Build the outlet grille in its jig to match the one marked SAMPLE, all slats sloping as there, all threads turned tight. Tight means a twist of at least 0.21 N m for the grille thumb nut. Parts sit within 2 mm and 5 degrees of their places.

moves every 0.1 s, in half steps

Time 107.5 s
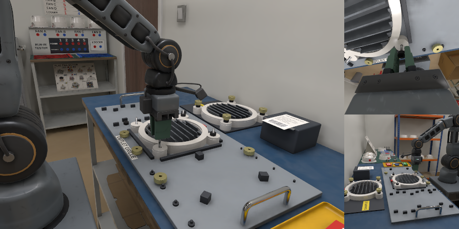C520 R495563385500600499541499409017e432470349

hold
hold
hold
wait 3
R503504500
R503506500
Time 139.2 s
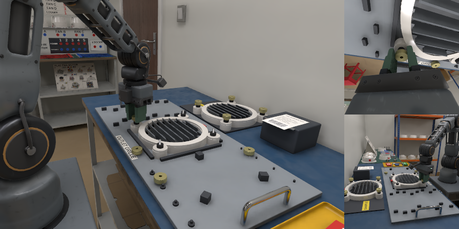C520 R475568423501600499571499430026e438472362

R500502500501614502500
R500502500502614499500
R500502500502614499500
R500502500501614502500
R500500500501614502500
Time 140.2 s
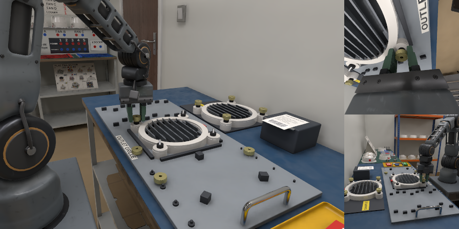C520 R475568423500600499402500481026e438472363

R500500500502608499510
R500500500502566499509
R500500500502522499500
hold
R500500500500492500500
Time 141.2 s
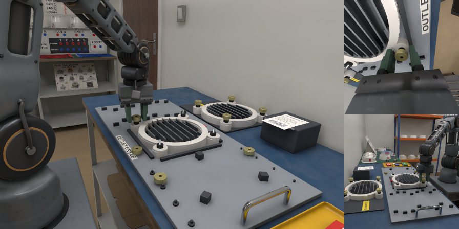C520 R475568423501600500406501465035e438472362

R500500500498386501500
R500500500498386501500
R500500500500384500500
R500500500500384500500
R500500500500386500500
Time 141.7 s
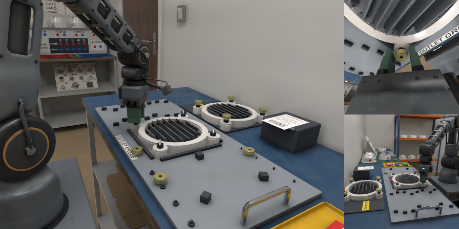C520 R475568423500600500499500400035e438472362

R500500500499386498500
R500500500499386498500
R500500500498386501500
R500500500498386501500
R500500500500384500500
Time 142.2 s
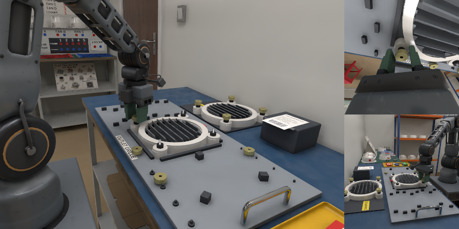C520 R475568423500600500588500452035e438472362

R500500500500384500500
R500500500499386498500
R500500500499386498500
R500500500500386500500
R502500499500386500500
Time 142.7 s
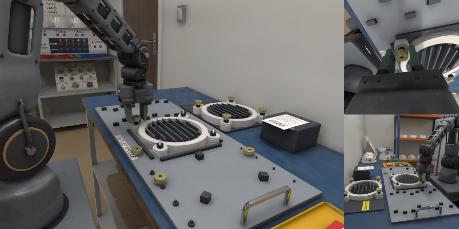C520 R475568423501600500583500556035e438472362

R500500500500386500500
R500500500500386500500
R500500500499384498500
R500500500499392498465
R500500500500434500500
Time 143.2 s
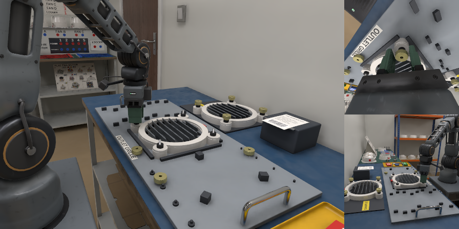C520 R475568423501600500491500600035e438472362

R500500500500478500500
hold
hold
hold
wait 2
R500500500500548500500
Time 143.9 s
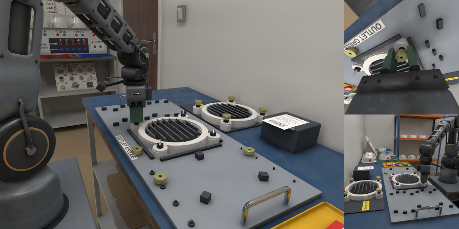C520 R475568423501600500481500598026e438472362

R500500500500596500500
R500500500501612502500
R500500500501612502500
R500500500500612500500
R500500500500612500500
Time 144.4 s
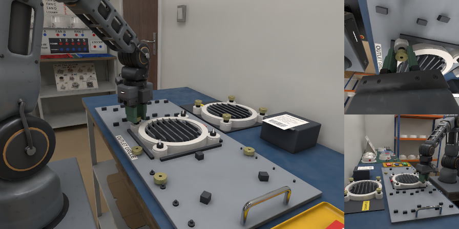C520 R475568423500600499572500569026e438472362

R500500500502614499500
R500500500502614499500
R500500500502614499500
R500500500500612500500
R500500500500612500500
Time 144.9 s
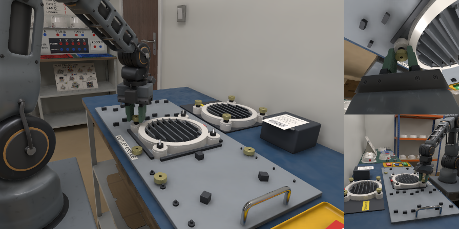C520 R475568423500600499595499470026e438472363

R500500500502614499500
R500500500502614499500
R500500500503612500500
R500500500501612502500
R500500500501614502500
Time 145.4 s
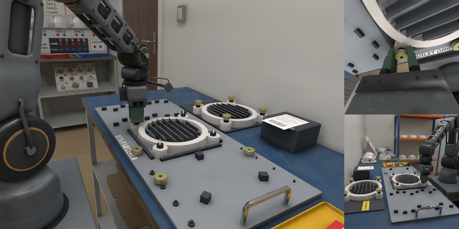C520 R475568423501600499519499402027e438472363

R500500500502614499500
R500500500502606499500
R500500500501566502500
hold
R500500500500504500500
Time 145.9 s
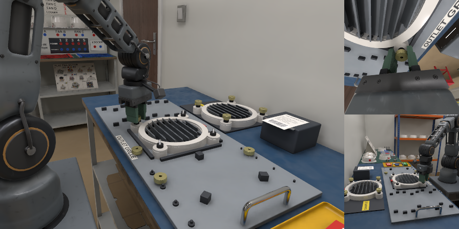C520 R475568423500600499449500414026e438472363

hold
hold
R500500500502524499500
R500500500502546499500
R500500500500554500500
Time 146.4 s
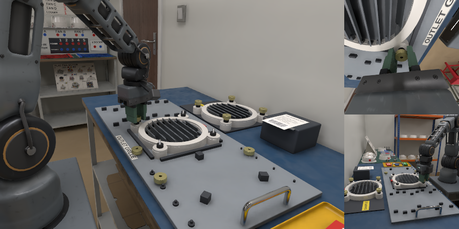C520 R475568423500600499431500427026e438472363

R500500500500552500500
R500500500500534500500
hold
hold
R500500500500502500510
hold
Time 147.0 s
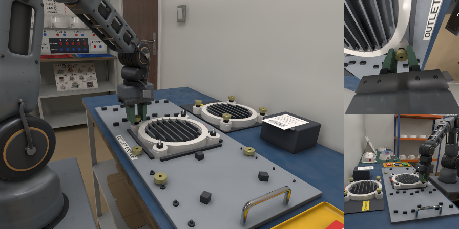C520 R475568423500600499419500442027e438472363

hold
hold
hold
hold
R500498500
R500482500
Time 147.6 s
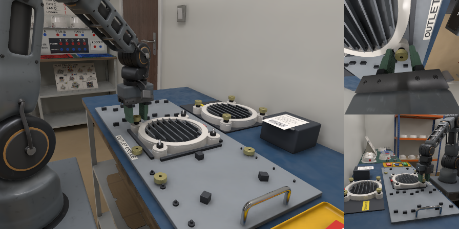C520 R475567423500600499418500443037e438472363

R502468499500498500504
R509470495500490500500
R522480492500480500500
R541490483500460500500
R558496476500442500500
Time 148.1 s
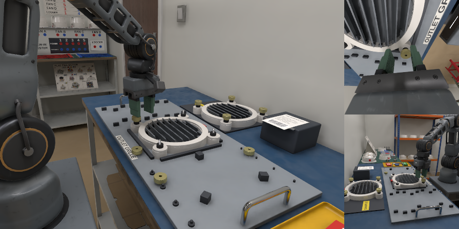C520 R482562420500600500434500425041e437472360

R566500472500434500500
R566502472500430500500
R567502473499430498500
R567500473499430498500
R567500473499432498500
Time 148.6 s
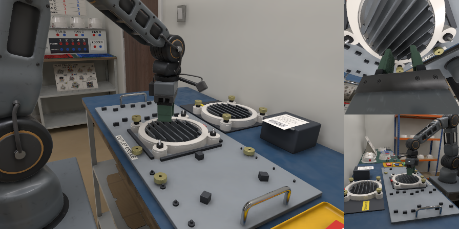C520 R500562412500600500493500400041e443473362

R567502471500432500500
R569502472500430500500
R567500473499430498500
R566500472499432498500
R566500472500432500500
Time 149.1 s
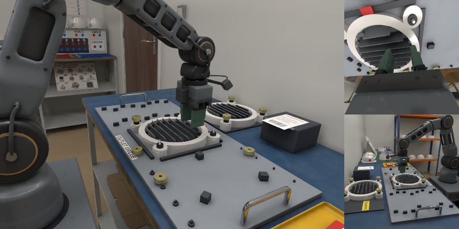C520 R519562404500600500555500417041e453476364

R567500473500430500500
R567502473499430498500
R566502472499432498500
R566500472500432500500
R567500473502430499500
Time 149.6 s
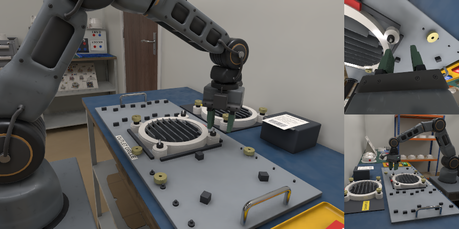C520 R537562397499600500595501468041e464481365

R567502473500430497500
R566502472499432498500
R564504473500434500500
R550516478500448500500
R532530485499466498500
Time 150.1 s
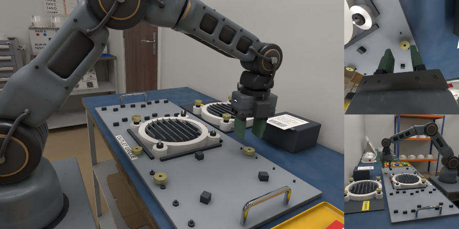C520 R553565390499600500597501524041e476488364

R516536494499482498500
R506536498
R500524500
R498512501
hold
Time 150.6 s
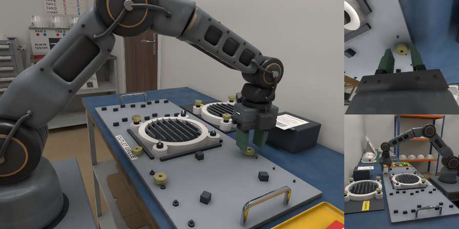C520 R554571389500600499596500529041e479491365

hold
hold
R500500500
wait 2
R500510500
R500520500
R502522499
R502518499502500499460
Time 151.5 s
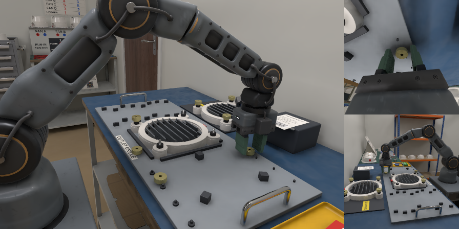C520 R554575389500600499596500529041e480492365

R500510500
hold
hold
R500500500
hold
R500496500
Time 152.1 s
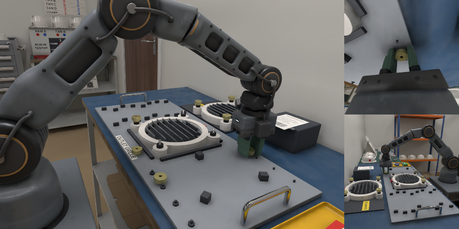C520 R554576389500600500596500529027e480492365

R500478500
R500454500
R498438501500498500500
R497434503500492500500
R482454513498466501500
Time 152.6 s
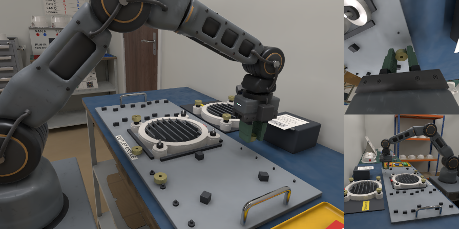C520 R554564389500600500595500531027e477489364

R467474523498438501500
R460490530500420500500
R457496530500414500500
R455500531500412500500
R455500534500410500500
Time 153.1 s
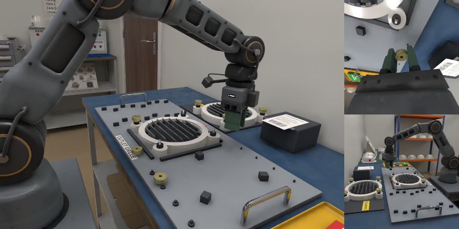C520 R543561397500600500550500587027e469484366

R455500534501410502500
R457502530501414502500
R464506523500430500500
R476510518500452500500
R487512509500474500500
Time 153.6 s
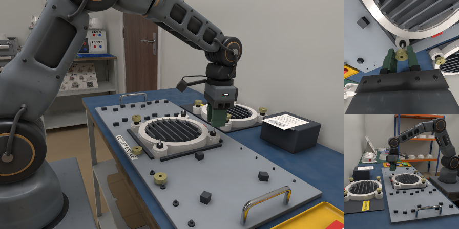C520 R533562405500600500482500598027e464481367

R497508503
hold
hold
hold
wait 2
R499502498498500501500
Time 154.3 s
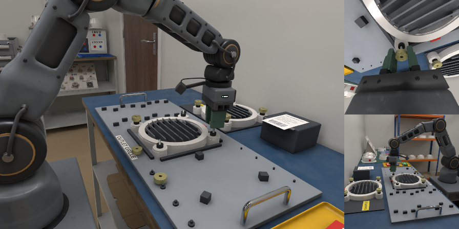C520 R533563405500600500478500598027e464481367

R499506498498502504500
R500508500
R500510500
R500508500
R500508500
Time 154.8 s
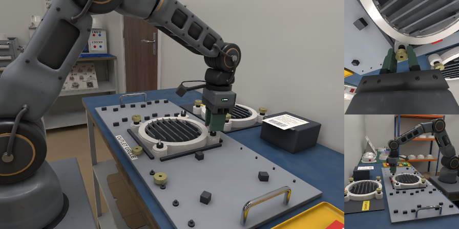C520 R533565405498600499479500598027e465482368

R500510500
R500510500
R500508500
hold
hold
R500504500498546501500
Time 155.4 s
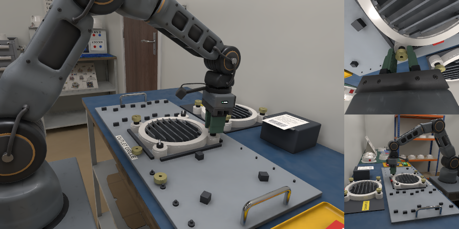C520 R533567405498600499479500598027e466482368

R499504498498592501500
R499504498497608500500
R499504498497608500500
R499504498497608500500
R499504498497610500500
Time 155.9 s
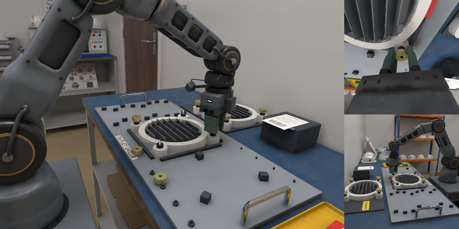C520 R533567405499600500567501574027e465482368

R499504498496610501500
R499504498497610503500
R499504498498610501500
R499504498498610501500
R499504498498610501500
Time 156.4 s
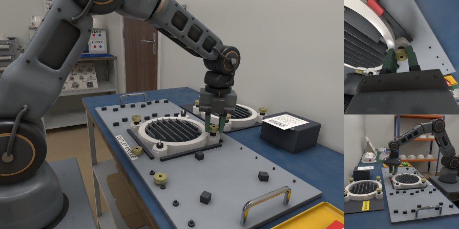C520 R532567405499600500598501480027e465482368

R499504498497610500500
R499504498498608501500
R499504498498608501500
R499504498498610501500
R500504500498610501500
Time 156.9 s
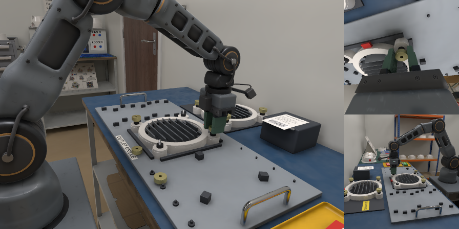C520 R532567405499600500533500406027e465482368

R500504500496610501500
R500504500496610501500
R500504500497610500500
R500502500497610500500
R500502500497608500500
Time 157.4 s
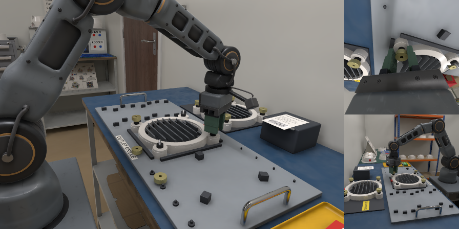C520 R532567405498600499436498423027e466482368

R500502500497608500500
R500502500498608501500
R500502500498608501500
R500502500497608500500
R500502500497610500500
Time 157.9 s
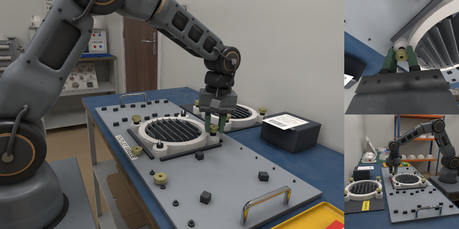C520 R532567405498600499401498515027e466482368

R500502500497610500500
R500504500499600498510
R500502500500562500508
R500502500500522500500
hold
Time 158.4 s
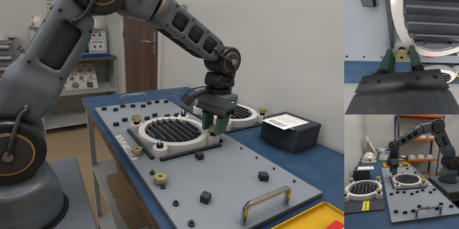C520 R533568405498600500434499575037e466483368

R500500500500492500500
R500500500500450500500
R500500500500408500500
R500500500501390502500
R500500500503386500500
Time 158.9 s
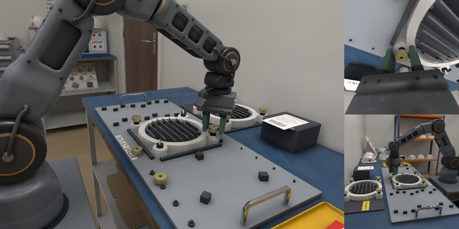C520 R532568405498600499404498527035e466483369

R500500500503384500500
R499498498501384502500
R500500500501386502500
R500500500503386500500
R500500500503386500500
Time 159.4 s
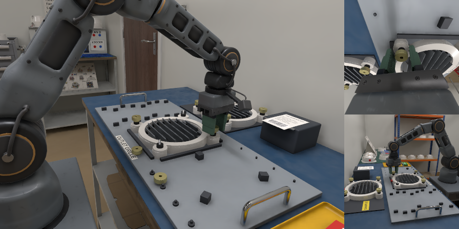C520 R532568405498600499432498427035e466482368

R502500499501386502500
R500500500501386502500
R500500500503384500500
R500500500503384500500
R500500500503386500500
